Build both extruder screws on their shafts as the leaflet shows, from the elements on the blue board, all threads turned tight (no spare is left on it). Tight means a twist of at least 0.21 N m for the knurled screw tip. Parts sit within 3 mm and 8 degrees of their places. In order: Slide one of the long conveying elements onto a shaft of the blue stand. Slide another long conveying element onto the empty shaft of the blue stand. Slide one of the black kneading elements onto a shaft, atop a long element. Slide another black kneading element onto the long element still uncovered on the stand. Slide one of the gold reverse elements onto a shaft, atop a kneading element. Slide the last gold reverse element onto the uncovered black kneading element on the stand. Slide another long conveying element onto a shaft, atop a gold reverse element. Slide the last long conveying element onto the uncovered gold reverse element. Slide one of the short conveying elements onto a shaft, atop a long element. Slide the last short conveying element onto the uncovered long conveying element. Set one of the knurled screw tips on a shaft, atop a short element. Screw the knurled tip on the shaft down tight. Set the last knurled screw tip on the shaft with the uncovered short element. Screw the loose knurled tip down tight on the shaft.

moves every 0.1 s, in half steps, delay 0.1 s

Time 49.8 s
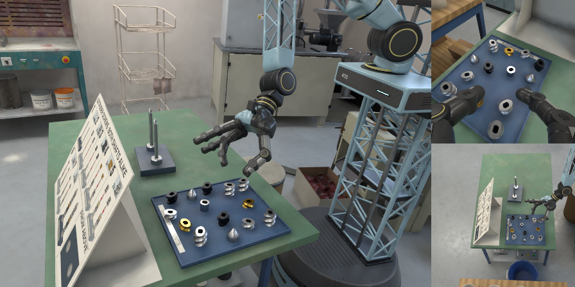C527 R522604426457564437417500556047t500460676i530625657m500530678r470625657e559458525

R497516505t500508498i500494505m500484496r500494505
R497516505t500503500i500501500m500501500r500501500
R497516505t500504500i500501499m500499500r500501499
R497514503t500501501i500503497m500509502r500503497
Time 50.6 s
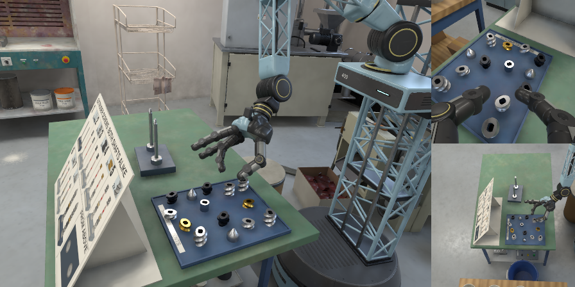C527 R521609428457564437417500556039t500467676i530624657m500529678r470624657e556463527

R500506500
R500506500
hold
hold
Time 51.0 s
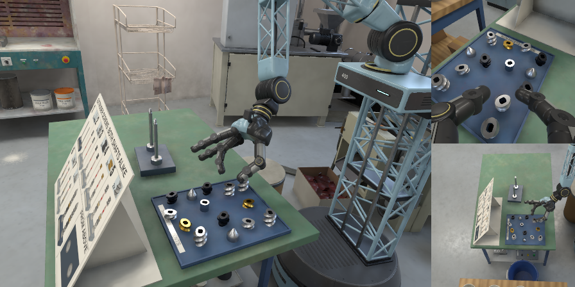C527 R521611428458565436417500555039t500468676i530624657m500530678r470624657e555465527

hold
R502510500
R500522502
R500534502
R498534501
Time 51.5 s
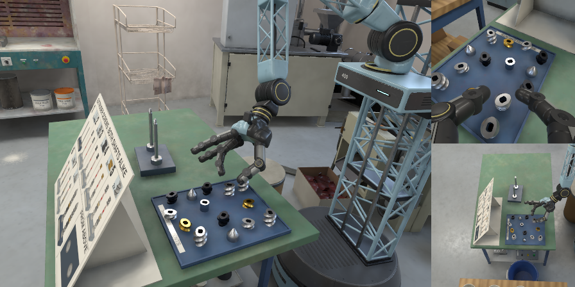C527 R521613428458565436417500555039t500467676i530624657m500530678r470624657e553467527

R500530500
R500524500t500502500m500499500e490520489
R500520500500502500500t500505500m500496500
R500516500t500505500
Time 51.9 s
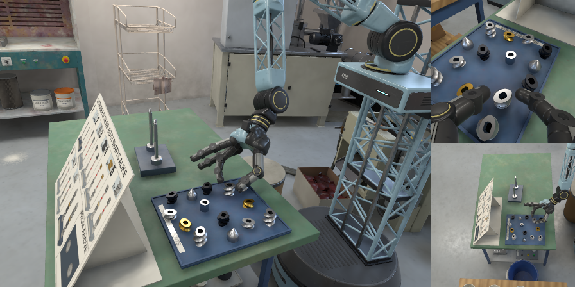C527 R520619428458564436416500555039t500468676i530624657m500530678r470624657e550473526

R500508500t500505500m500496500
Rt500505500m500496500
Rt500502499m500498499
Rt500508497i500497503m500489496r500497503
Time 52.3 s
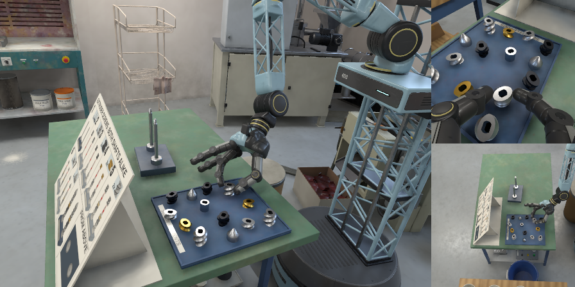C527 R520621428457564437417500556029t500473676i530624657m500525678r470624657e550474525

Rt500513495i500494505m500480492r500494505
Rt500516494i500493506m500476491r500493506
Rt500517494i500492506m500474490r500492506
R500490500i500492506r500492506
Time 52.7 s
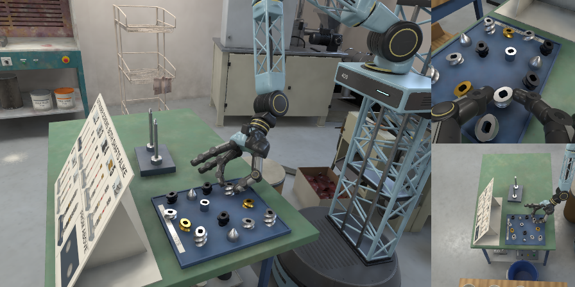C527 R520621428457565437417500556025t500475675i530620661m500523677r470620661e550474525

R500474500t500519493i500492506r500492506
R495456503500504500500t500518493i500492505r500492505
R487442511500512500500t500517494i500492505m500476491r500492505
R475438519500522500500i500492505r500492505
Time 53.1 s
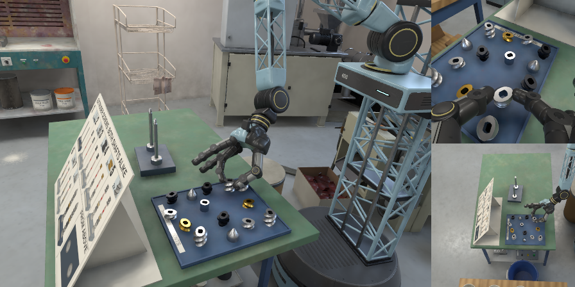C527 R520617428457564437417500556024t500475675i530610668m500522677r470610668e552470525

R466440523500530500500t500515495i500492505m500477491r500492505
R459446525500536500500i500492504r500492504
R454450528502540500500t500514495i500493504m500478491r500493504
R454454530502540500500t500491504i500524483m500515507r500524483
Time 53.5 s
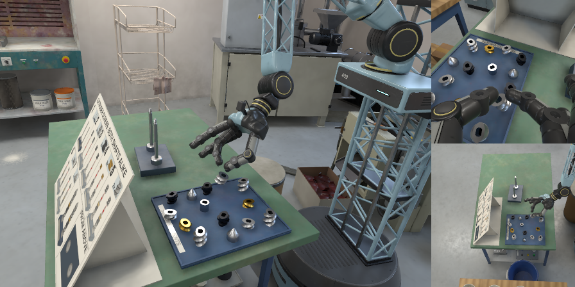C527 R513605432446564446429501571000t500484672i530601674m500507671r470601674e560458522

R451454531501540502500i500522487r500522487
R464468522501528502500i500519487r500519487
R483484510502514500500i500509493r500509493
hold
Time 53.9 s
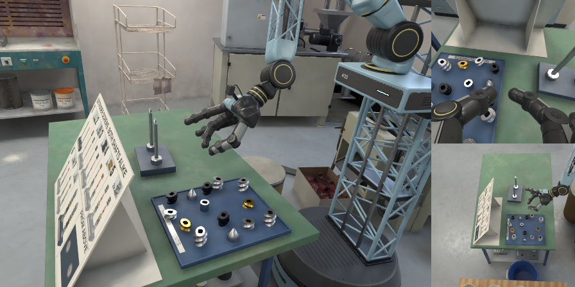C527 R504596438434564461449500586019t500478675i530619661m500520678r470619661e568449515

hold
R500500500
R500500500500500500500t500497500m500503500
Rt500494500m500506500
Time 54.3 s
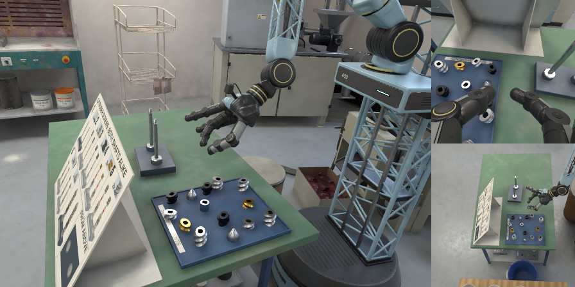C527 R504596438434565462450500587022t500476676i530625657m500521678r470625657e568448514

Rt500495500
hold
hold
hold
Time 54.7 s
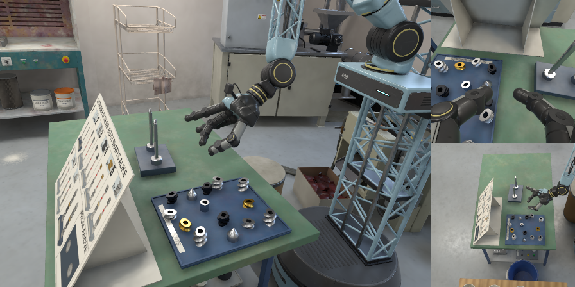C527 R504596438434565462450500587033t500471676i530625657m500527678r470625657e568448514

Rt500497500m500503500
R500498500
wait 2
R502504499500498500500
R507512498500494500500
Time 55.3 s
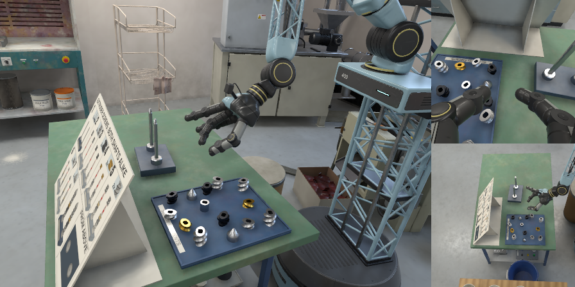C527 R504595438434565462450500587039t500468676i530625657m500530678r470625657e568448514

R512522495500488500500
R516532492500482500500
R521540489498476500500
R524544485498474500500
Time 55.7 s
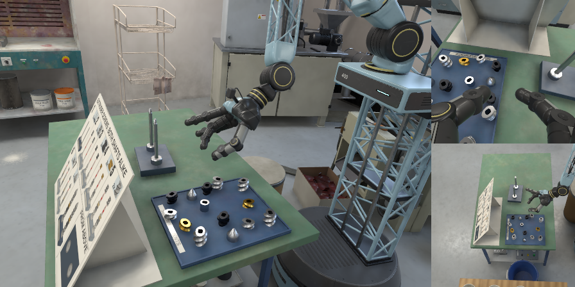C527 R506599437437565458444500583039t500468676i530625657m500530678r470625657e565451516

R524544487498474500500
R520538486500478500500
R514528491500482500500
R512520495498486500500
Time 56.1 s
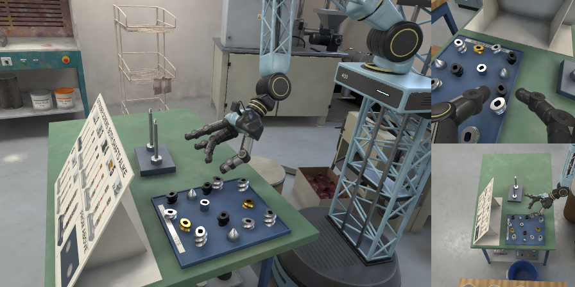C527 R511608434445565447431500572039t500468676i530625657m500530678r470625657e558460522

R507512498498492500500
hold
hold
hold
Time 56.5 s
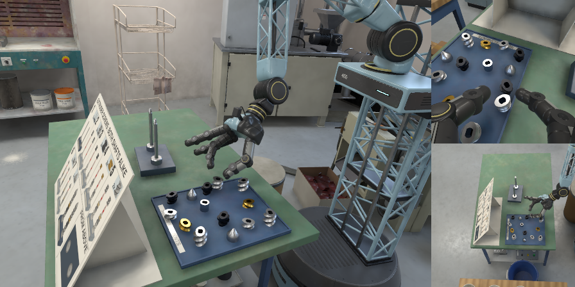C527 R512611433448564444426500568039t500468676i530625657m500530678r470625657e555464524

hold
R500512500
R500524500
R500534502
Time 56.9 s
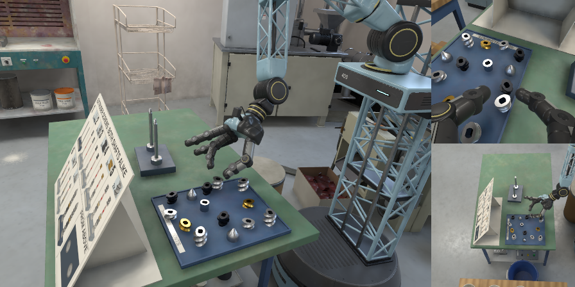C527 R512612433448564444426500568039t500468676i530625657m500530678r470625657e555464524

R500534502
R501530502
R502524500t500503500m500498500
R500518500t500506500m500495500
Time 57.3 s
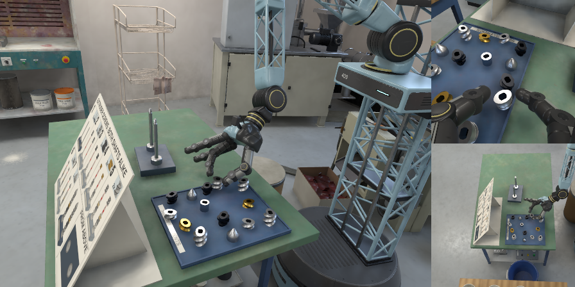C527 R512618433448564444426500568039t500468676i530625657m500530678r470625657e552471524

R500514500m500495500
Rt500506500m500495500
Rt500503499m500496499
R500500500t500508497i500497502m500488496r500497502
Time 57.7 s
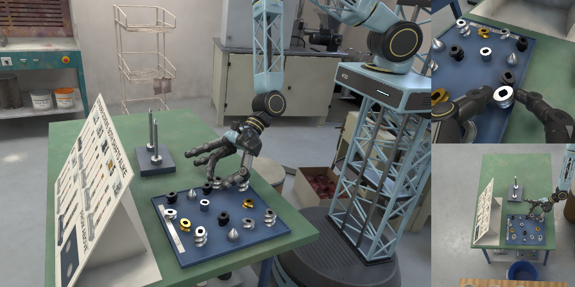C527 R512621433448564444426500568029t500473676i530625657m500526678r470625657e550473524

Rt500513495i500493506m500479492r500493506
Rt500514495i500492506m500478492r500492506
Ri500492506r500492506
Ri500492506r500492506
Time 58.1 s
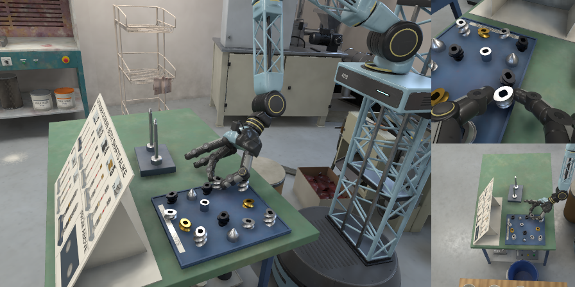C527 R512621433448564444426500568025t500475675i530619662m500523677r470619662e550474524

R500490500i500492505r500492505
R500474500i500492505r500492505
R495454503500504500500i500492505m500480493r500492505
R487440509500512500500i500492505r500492505
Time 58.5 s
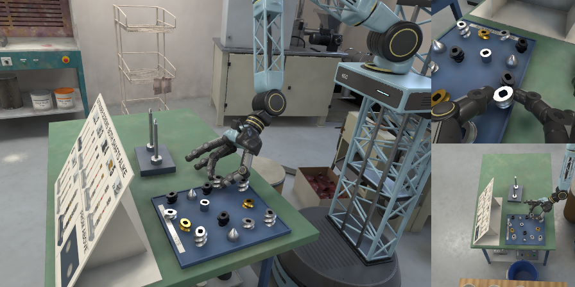C527 R512619433448564444427500568025t500475675i530609669m500523677r470609669e551472524

R478434515500522500500i500492505r500492505
R469436519502530500500i500492504r500492504
R462442522502536500500
R457444523502540500500
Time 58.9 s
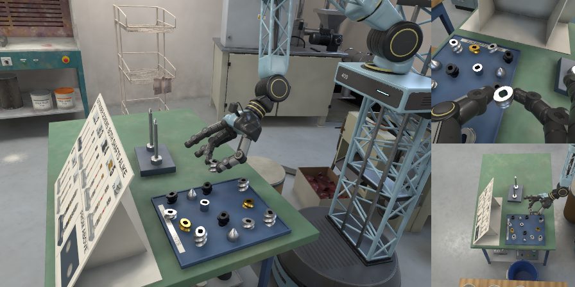C527 R508607436441564451436500577025t500475675i530600674m500523678r470600674e559459521

R457446525502540500500t500512496i500497501m500481493r500497501
R455446526502540500500
R455448526501540502500
R453448526501540502500
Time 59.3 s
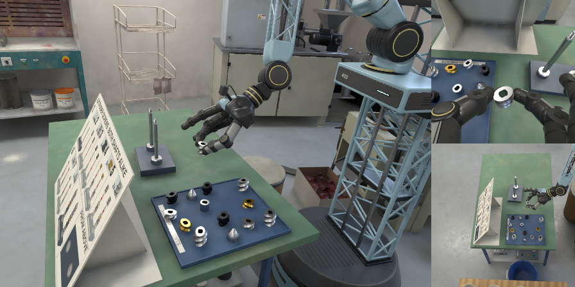C527 R499596441431565468459500591025t500475675i530595676m500523678r470595676e568449512

R453448526502540500500
R451448525502540500500
R453450526502540500500
R453450524502540500500
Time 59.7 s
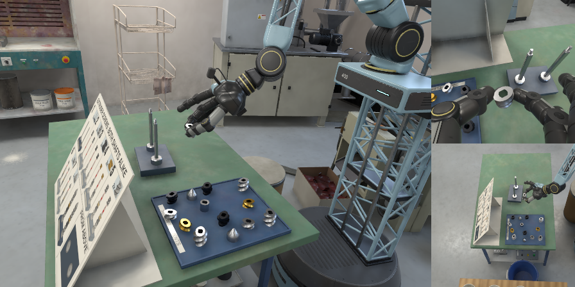C527 R489586447424564488485501599025t500475675i530595676m500523678r470595676e576442504

R453456524502538500500
R456466520502532500500
R461480517502524500500
R468494513502514500500
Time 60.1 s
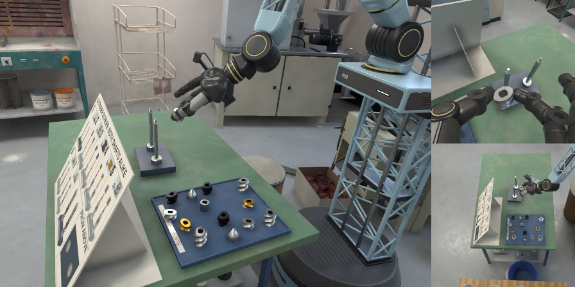C527 R480577452424564507510500599025t500475675i530595676m500523678r470595676e580440498

R478502507
R489504503500502500500
hold
hold
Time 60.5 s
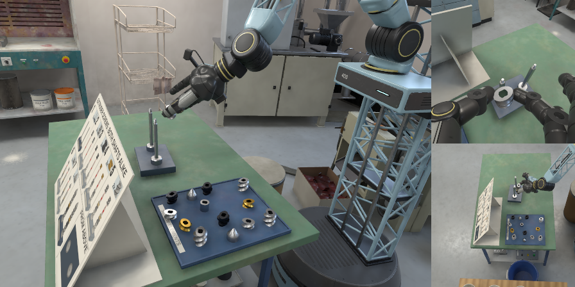C527 R475577454425565513516500599025t500475675i530595676m500523678r470595676e579442497

hold
R483498502
R466498504
R455498508
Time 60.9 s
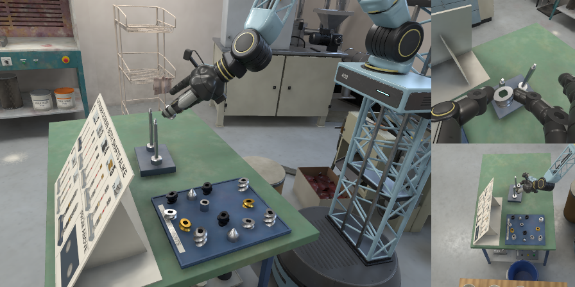C527 R474576454425564513516500599025t500475675i530595676m500523678r470595676e578443497

R457498508
R466498506
R477502503
R487506501
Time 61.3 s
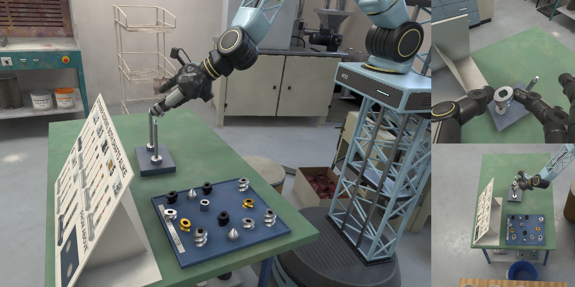C527 R466576455425565513517500599025t500475675i530595676m500523678r470595676e575445498

R496510501
R500512502
R500514500
R502516500
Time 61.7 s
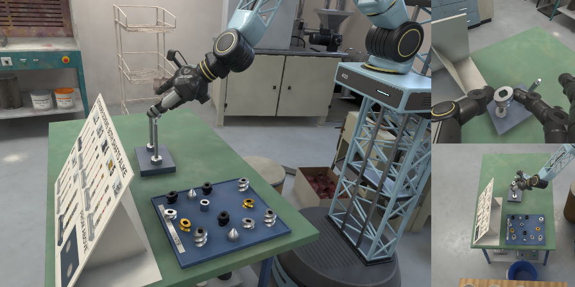C527 R464578455425564513516500599025t500475675i530595676m500523678r470595676e574447497

R502518500
R502520500
R500520500
R500530500500502500500
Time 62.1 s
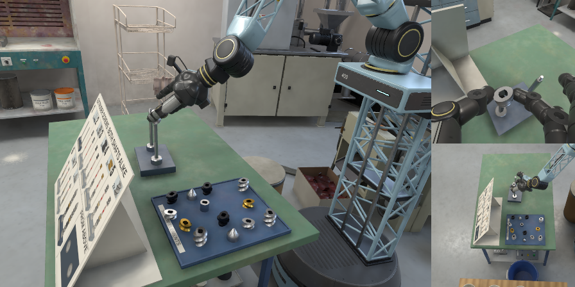C527 R464582456425564513516500599025t500475675i530595676m500523678r470595676e572449497

R501544502
R501560502
R502568500
R502574500
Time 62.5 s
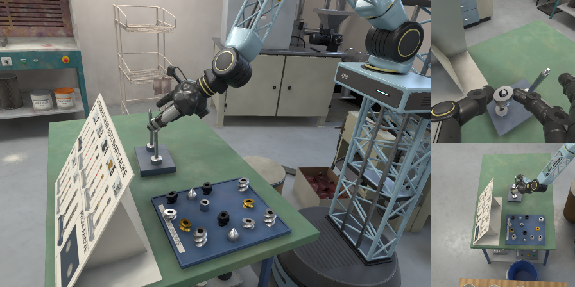C527 R464590455425564513517500598025t500475675i530595676m500523678r470595676e568454495

R502574500
R504566501
R504556501
R504542501
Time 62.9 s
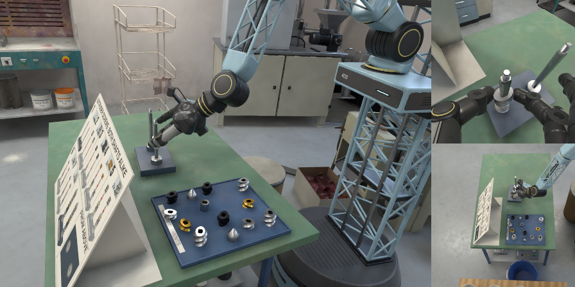C527 R464604455425565513517500598025t500475675i530595676m500523678r470595676e562464492

R502530500
R502520500
R504514501
R504508501
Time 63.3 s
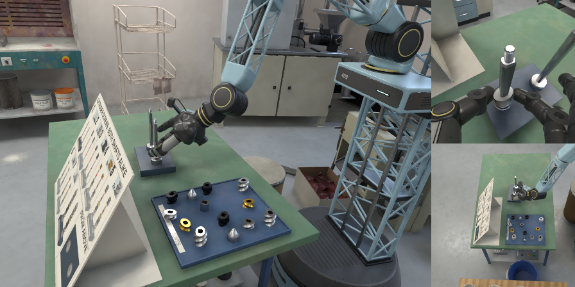C527 R464611455425564513517500598025t500475675i530595676m500523678r470595676e559469491

Rt500509497m500486495
Rt500503499m500495499
R502500500t500499500m500501500
hold
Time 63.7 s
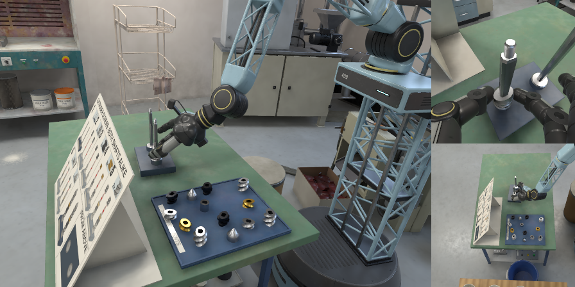C527 R464612455425564513517500598025t500475675i530595676m500524678r470595676e559470491

Rt500499500
Rt500499500m500500499
Rt500497500m500503500
Rt500494500i500510495m500506500r500510495
Rt500494500i500517491r500517491
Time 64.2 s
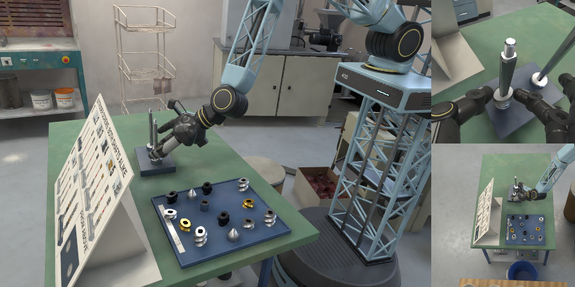C527 R464612455425564513517500598031t500472676i530595676m500526678r470595676e559470491

Ri500517491r500517491
Ri500516489r500516489
Ri500514489r500514489
R508496500t500501500i500511491m500498500r500511491
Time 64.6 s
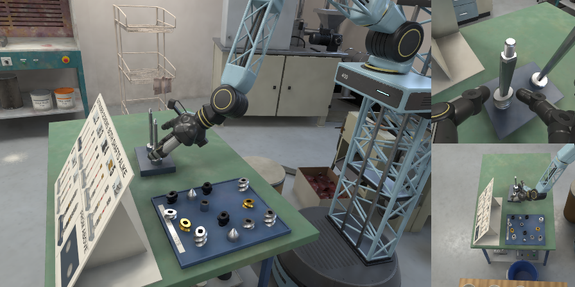C527 R464612455425564513517500598041t500467676i530615665m500531678r470615665e559470491

R525492498t500505499i500504497m500493498r500504497
R546486487500498500500t500501500i500504497m500499500r500503497
R566484473500494502500r500502498
R580484458501492502500
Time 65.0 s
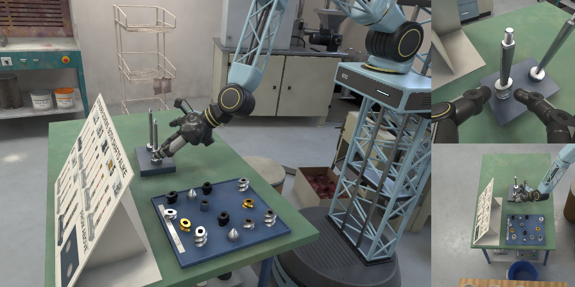C527 R471610454425564512516500599035t500469675i530624658m500528677r470623658e561467491

R589490447501490502500
R589492437501488502500
R588494435500488502500
R586494432500488502500
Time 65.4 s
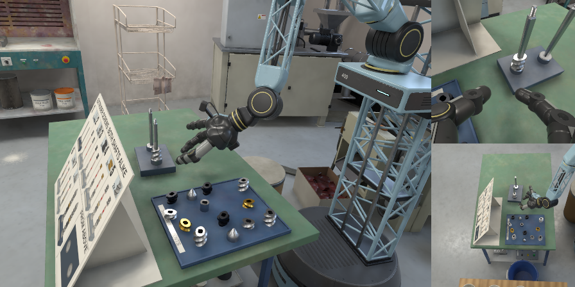C527 R488608443423563507508500600038t500468675i530625657m500530678r470624657e566462486

R586494434500488502500
R588496433501488502500
R588496433501488502500
R586496432500488502500
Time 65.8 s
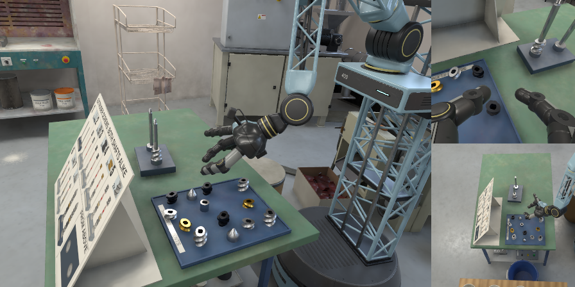C527 R507607429421562500500500600038t500468675i530625657m500530678r470624657e572460478

R586496434500486502500
R586496432500486502500
R586496432500488502500
R586496432500488502500
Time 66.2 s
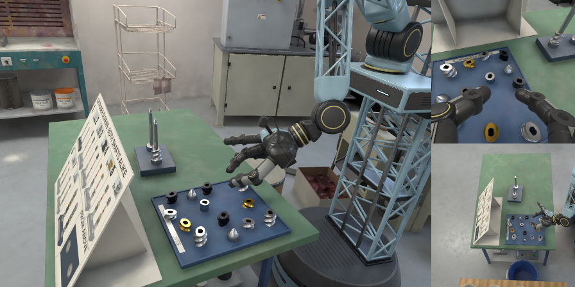C527 R524606415421560492490500600038t500468675i530625657m500530678r470624657e578459470

R586500434500488502500
R578506443501488502500
R564514450500490502500
R546522464500492502500
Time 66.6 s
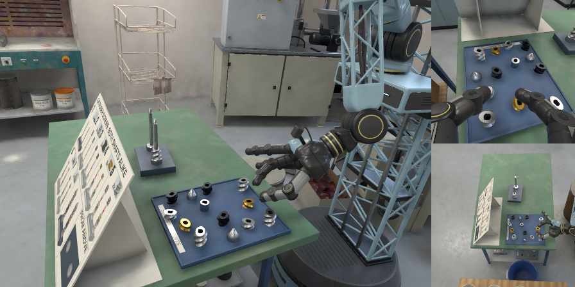C527 R541607403421559486482499598038t500468675i530625657m500530678r470624657e584461461

R526526479
R511522490
R502512499
hold
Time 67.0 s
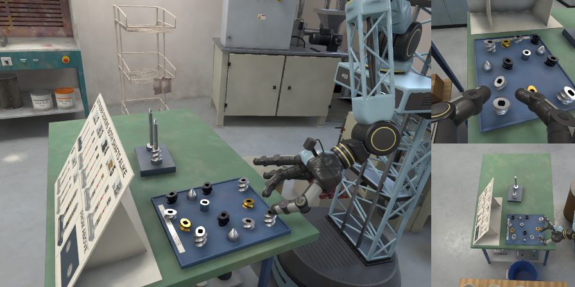C527 R546611398421559484480500598038t500468675i530625657m500530678r470624657e585465455

hold
hold
R502516499
R504532499
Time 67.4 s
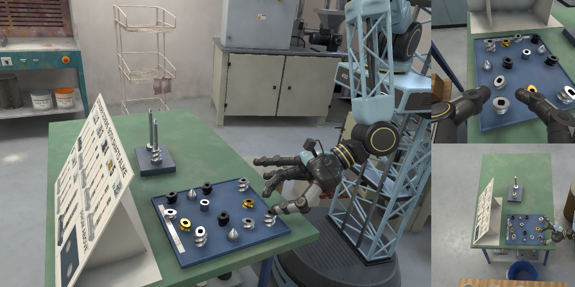C527 R546611399421559484480500598038t500468675i530625657m500530678r470624657e585466455

R502542499
R500536500t500501500m500499500
R502530500t500504500m500496500
R502522500
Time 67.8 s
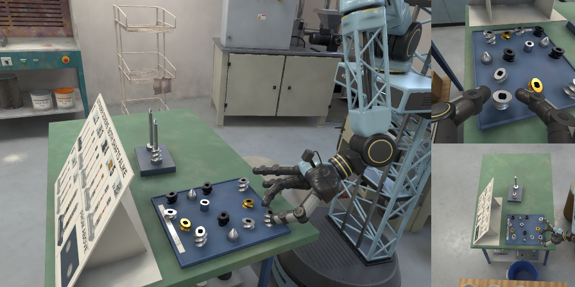C527 R547619399421559484480500598037t500469675i530625657m500529678r470624657e583472452

Rt500504500m500496500
R500504500t500504500m500496500
Rt500499500m500500501
Rt500504499i500497502m500493498r500498502
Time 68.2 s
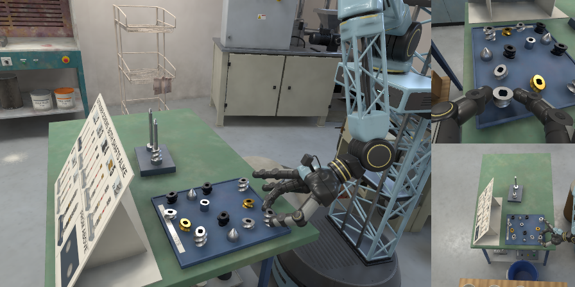C527 R547621398421559484480500598029t500473676i530625657m500525678r470624657e582475451

Rt500512496i500494505m500481493r500496504
Rt500520493i500493506m500470487r500493506
Ri500492506r500492506
R500490500i500492506m500474489r500492506
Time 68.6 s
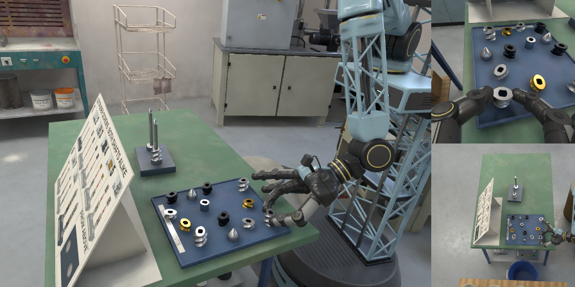C527 R547622398421559484480500598024t500474675i530619662m500522677r470619661e582475451

R500474500t500517494i500492506m500476490r500492506
R494456509t500516495i500492505m500477491r500492505
R482444524t500515495i500492505m500478492r500492505
R463440543500498500500i500492505r500492505
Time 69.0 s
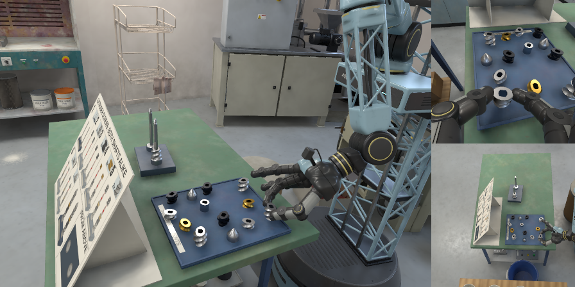C527 R546616399421559484480500598024t500475675i530609669m500522677r470609668e583471453

R449446560500496500500t500514495i500492505m500479492r500492505
R440456570500494500500i500492505m500480492r500492505
R437462575500494500500t500513496i500494503m500481493r500491504
R434464579500494500500r500494503
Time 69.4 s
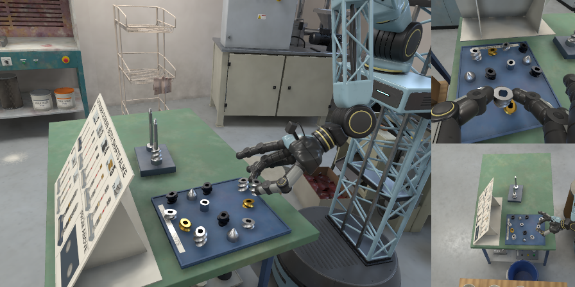C527 R535605411421559481477500597024t500475675i530600675m500522677r470600674e582459465

R434466579r500496502
R434466577498496500500t500512496i500498501m500482493
R436466577500494500500
R434466577500494500500i500497501m500482494
